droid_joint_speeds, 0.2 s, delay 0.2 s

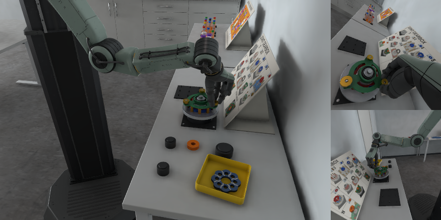R joints -57 26 78 34 -89 -65, 299 549 112, 0 0 -100, -58 82 0, 17, tips 19 39 149, 31 74 150, 8 75 149, -13 51 67. Torso joints 730. Base. Camera 1046 167 603, -81 20 -54, 25 97 -2

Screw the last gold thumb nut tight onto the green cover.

[-0.05, -0.11, 0.16, -0.18, 0.18, 0.43, 0.98, 0.000, 0.000, 0.000, 0.000, 0.000, 0.000, 0.000, 0.000, 0.000, 0.000, 0.000, 0.000, 0.000, 0.000, 0.000, 0.00]
